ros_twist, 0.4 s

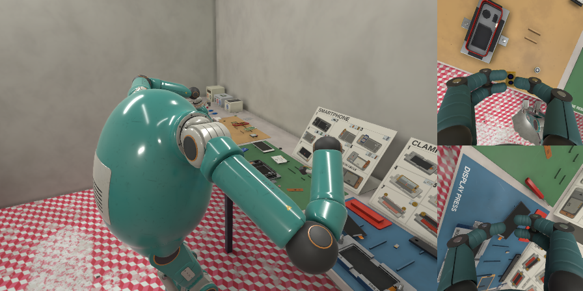R 387 -385 114, 38 9 -92, 86 33 39, 12, tips 0 -16 130, 12 14 131, -12 14 131. L 517 505 84, 37 -5 -93, 12 -99 10, 9, tips 0 14 129, 12 -13 130, -12 -12 131. Base. Camera -296 -726 626, 53 74 -42, 81 -59 -2

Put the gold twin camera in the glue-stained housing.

right_twist: {linear: {x: 0.000, y: 0.000, z: 0.000}, angular: {x: 0.00, y: 0.00, z: 0.00}}
right_gripper: {position: 0.012}
right_thumb: {thumb_x: 0.000, thumb_y: 0.000, thumb_z: 0.000}
right_index: {index_x: 0.000, index_y: 0.000, index_z: 0.000}
right_middle: {middle_x: 0.000, middle_y: 0.000, middle_z: 0.000}
left_twist: {linear: {x: 0.000, y: 0.000, z: 0.000}, angular: {x: 0.00, y: 0.00, z: 0.00}}
left_gripper: {position: 0.000}
left_thumb: {thumb_x: 0.000, thumb_y: 0.000, thumb_z: 0.000}
left_index: {index_x: 0.000, index_y: 0.000, index_z: 0.000}
left_middle: {middle_x: 0.000, middle_y: 0.002, middle_z: -0.001}
cmd_vel: {linear: {x: 0.003, y: -0.019}, angular: {z: 0.025}}
